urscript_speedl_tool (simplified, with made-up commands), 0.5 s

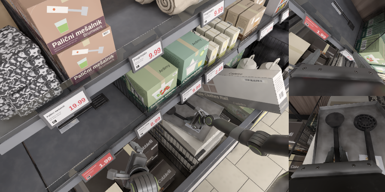R 211 1226 667, -57 70 42, 59 0 81, 17. L -107 784 267, -34 69 64, 35 -54 76, 110. Camera 2039, -5 81 58, 100 6 0

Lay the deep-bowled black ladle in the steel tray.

right: speedl(in_tool([0.000, 0.000, 0.000, 0.00, 0.00, 0.00]), a=5)
right: rq_move(139)
left: speedl(in_tool([0.000, 0.000, 0.001, 0.00, 0.00, 0.00]), a=5)
left: rq_move(0)
